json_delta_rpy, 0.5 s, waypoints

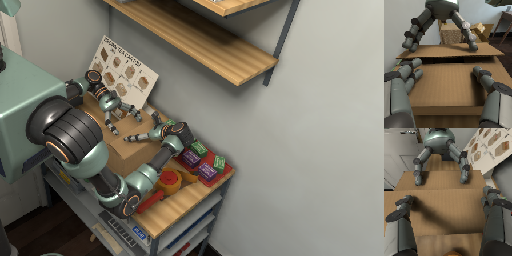R 522 -98 218, 15 84 -53, 99 -14 5, 126, tips 0 -78 144, 12 74 146, -12 74 147. L 515 -29 205, -10 -91 -40, -98 15 -9, 99, tips 0 58 146, 12 -58 146, -12 -58 146. Base. Camera -311 -688 1178, 68 31 -67, 53 -83 16

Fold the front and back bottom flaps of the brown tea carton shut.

{"right": {"position": {"x": 5.5, "y": -3.5, "z": -18.9}, "rotation": {"roll": -0.5, "pitch": -0.7, "yaw": 0.4}, "grip": 0.94, "thumb": {"thumb_x": 0.0, "thumb_y": 7.0, "thumb_z": 3.9}, "index": {"index_x": 0.0, "index_y": 0.0, "index_z": 0.1}, "middle": {"middle_x": 0.0, "middle_y": -0.1, "middle_z": -1.0}}, "left": {"position": {"x": 0.9, "y": -0.5, "z": -6.2}, "rotation": {"roll": 0.3, "pitch": -1.0, "yaw": 0.4}, "thumb": {"thumb_x": 0.0, "thumb_y": -1.1, "thumb_z": 0.3}, "index": {"index_x": 0.0, "index_y": -0.3, "index_z": -0.1}, "middle": {"middle_x": 0.0, "middle_y": 0.1, "middle_z": -0.4}}, "base": {"forward": 0.1, "left": 0.0, "turn_left": 0.0}}
